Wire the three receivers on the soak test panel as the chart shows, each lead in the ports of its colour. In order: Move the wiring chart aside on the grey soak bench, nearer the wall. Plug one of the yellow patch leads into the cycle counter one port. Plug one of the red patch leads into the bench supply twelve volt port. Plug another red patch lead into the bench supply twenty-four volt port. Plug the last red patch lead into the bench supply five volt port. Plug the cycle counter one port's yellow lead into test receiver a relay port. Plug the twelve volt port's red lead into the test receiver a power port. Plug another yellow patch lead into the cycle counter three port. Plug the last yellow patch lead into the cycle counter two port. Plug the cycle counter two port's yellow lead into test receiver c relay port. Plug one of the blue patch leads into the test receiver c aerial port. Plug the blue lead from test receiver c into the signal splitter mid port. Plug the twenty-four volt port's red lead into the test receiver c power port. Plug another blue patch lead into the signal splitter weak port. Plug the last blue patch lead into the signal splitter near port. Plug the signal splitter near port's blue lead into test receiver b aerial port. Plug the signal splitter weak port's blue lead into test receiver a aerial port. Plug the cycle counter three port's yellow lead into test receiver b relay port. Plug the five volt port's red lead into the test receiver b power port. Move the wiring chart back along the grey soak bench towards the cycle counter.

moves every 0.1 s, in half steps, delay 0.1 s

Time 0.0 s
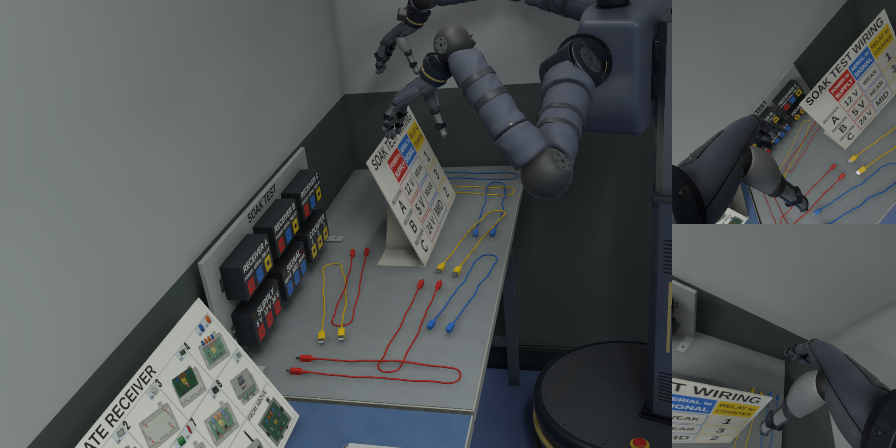C525 R523632770500600500418500557096t515488623i521606624m504606625r487607622l472604602e612593800 L524634645500600500582500443096t515512623i521394624m504394625r487393622l472396602e577642586

hold
B500500504
B501500515
B502500531
R498500496 L500500496 B503500546
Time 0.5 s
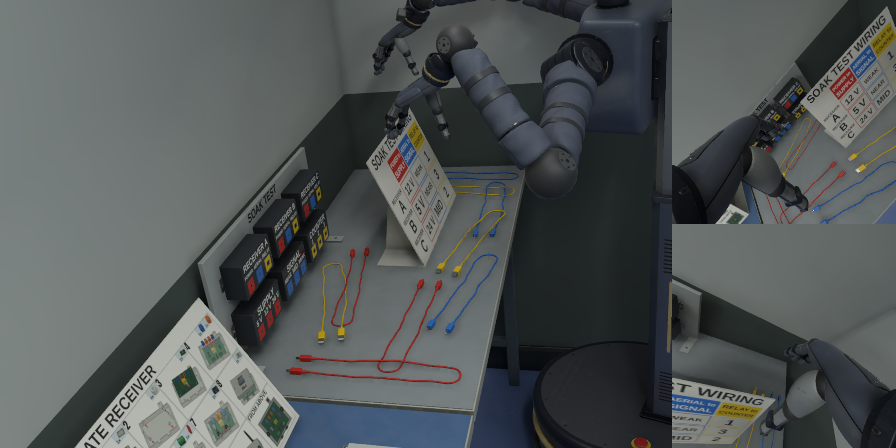C525 R521632767500600500416500555096t515488623i521606624m504606625r487607622l472604602e610593799 L526634642500600500583500445096t515512623i521394624m504394625r487393622l472396602e578642585

R498500494 B504500557
B505500566
R500500496 L502500498 B505500571
B505500574
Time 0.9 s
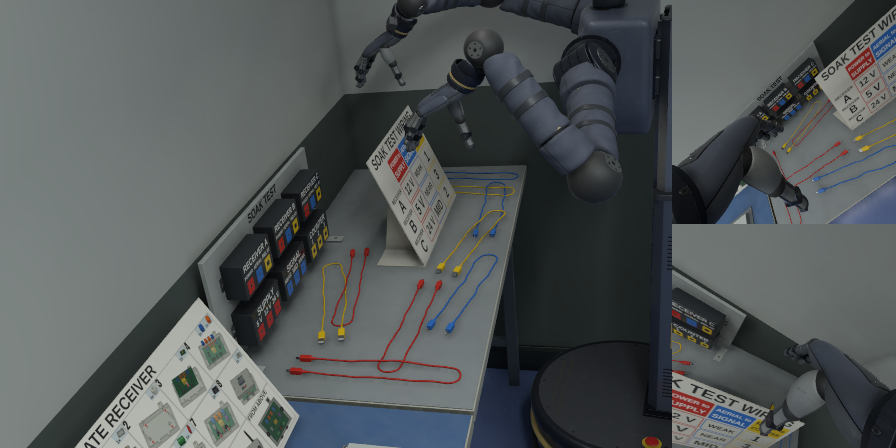C525 R508632742500600500408500539096t515488623i521606624m504606625r487607622l472604602e592593791 L535634620500600500592500460096t515512623i521394624m504394625r487393622l472396602e595642575

B505500572
B505500568
B504500560
B503500550
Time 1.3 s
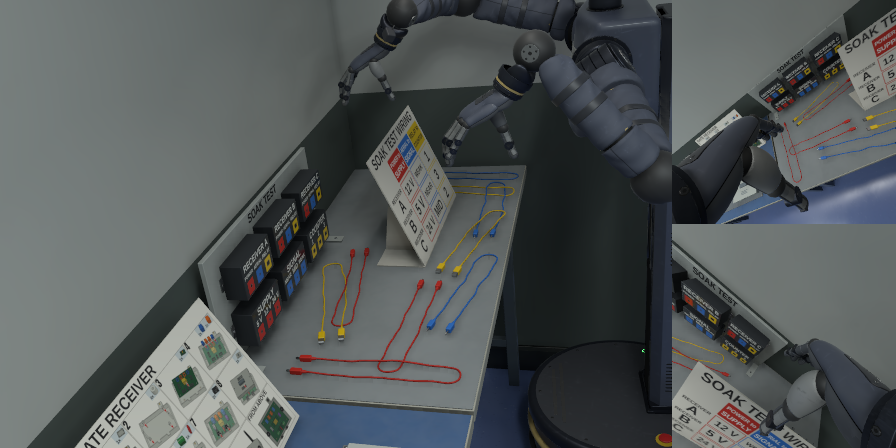C525 R500632711500600500402500519096t515488623i521606624m504606625r487607622l472604602e571593776 L552634598500600500598500480096t515512623i521394624m504394625r487393622l472396602e620642566

R501498504 B503500536
B502500521
R499500506 L498500504
R499502506 L496500505
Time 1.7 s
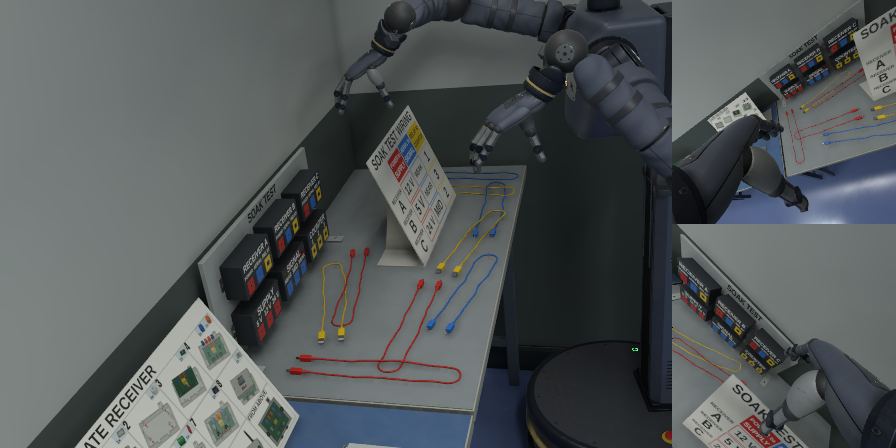C525 R498632697500600500401500510096t515488623i521606624m504606625r487607622l472604602e561593767 L560634589500600500599500490096t515512623i521394624m504394625r487393622l472396602e634642563

R500500504
hold
hold
E499500
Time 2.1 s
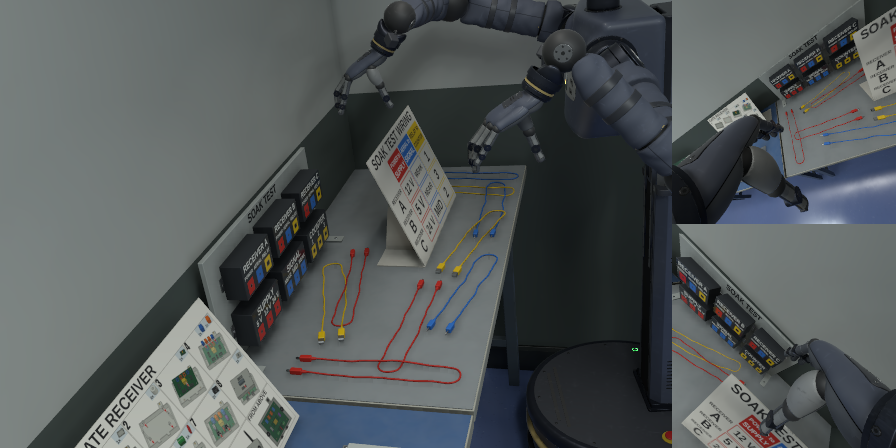C525 R498632698500600500401500510096t515488623i521606624m504606625r487607622l472604602e561593767 L560634589500600500599500489096t515512623i521394624m504394625r487393622l472396602e634642563

E486500
E458500
E426500
E402500
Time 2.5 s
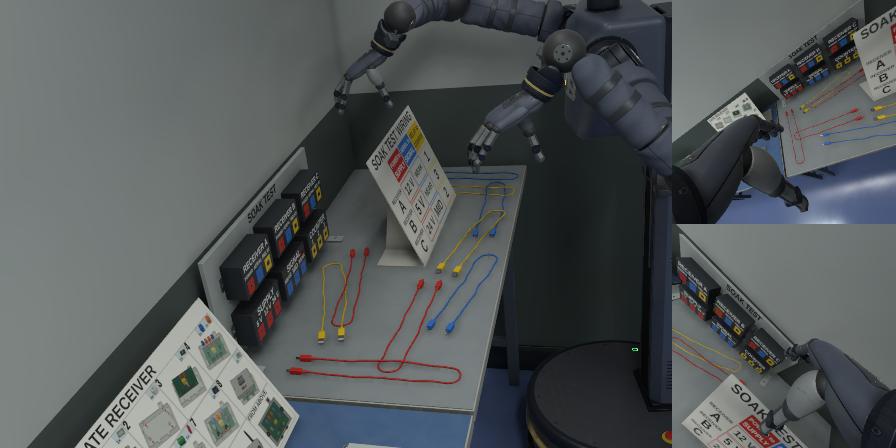C525 R498632698500600500401500510096t515488623i521606624m504606625r487607622l472604602e561593767 L560634589500600500599500489096t515512623i521394624m504394625r487393622l472396602e634642563

E397500
E414500
E446500
hold
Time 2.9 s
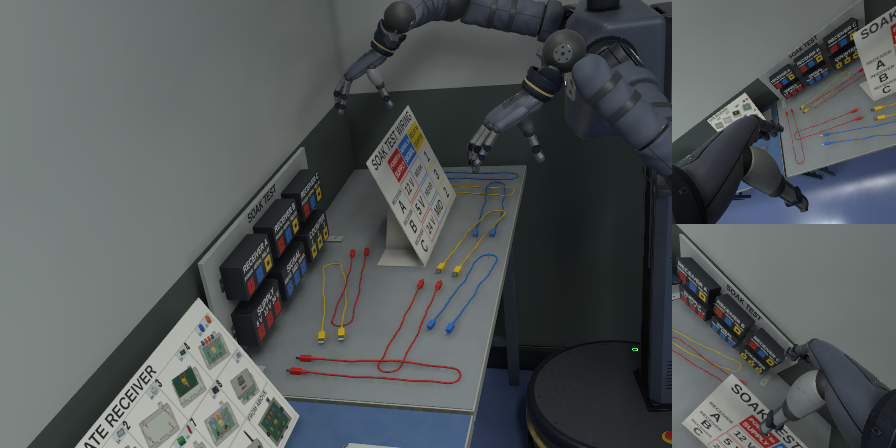C525 R498632698500600500401500510096t515488623i521606624m504606625r487607622l472604602e561593767 L560634589500600500599500489096t515512623i521394624m504394625r487393622l472396602e634642563

hold
hold
hold
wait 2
R509510523500502498500t500505501i500496501m500495500r500495500l500497502
